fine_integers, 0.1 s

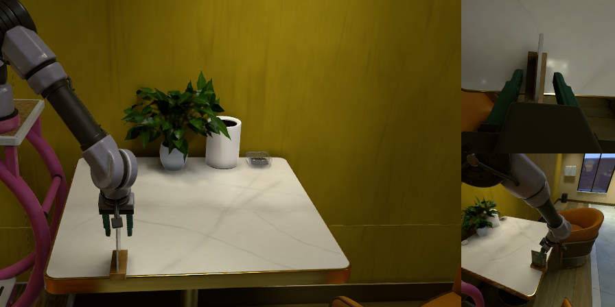R 631 -486 862, 0 43 -90, 100 0 0, 42. Camera 724 -1682 1571, 14 92 -38, 99 -12 6
63118,-48584,86193,-19802,-19738,-4444,4223

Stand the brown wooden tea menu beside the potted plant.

63119,-48594,86203,-19815,-19748,-4442,223
